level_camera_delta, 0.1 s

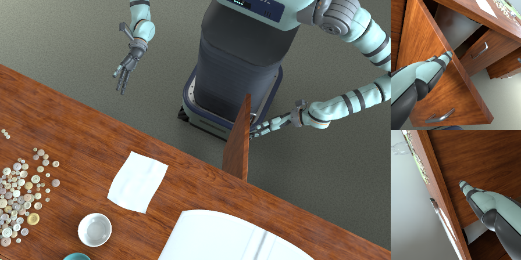R -139 1282 685, 9 -59 -81, -39 73 -57, 25, tips 47 87 62, 23 121 81, 4 129 86. L 305 1332 576, -69 29 66, 49 -48 73, 25, tips 46 -87 62, 22 -121 80, 4 -129 86. Camera 2067, 6 93 35, 100 -6 0

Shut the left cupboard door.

R501500504499500500500t500500500m500500500 L463505504490509498499t501500501i500501502m500500500
